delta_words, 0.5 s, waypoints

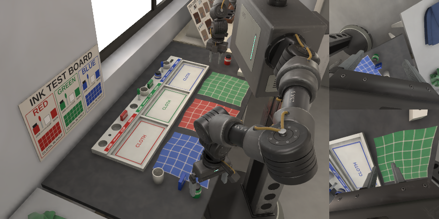R 291 942 1537, 0 100 0, 91 0 -41, 39. L 147 853 615, 0 100 0, -90 0 -43, 110. Base. Camera 1075, 0 65 76, 100 0 0

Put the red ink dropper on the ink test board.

R right 182 up 1 away 96 tipaway 0 L right 0 B500500500
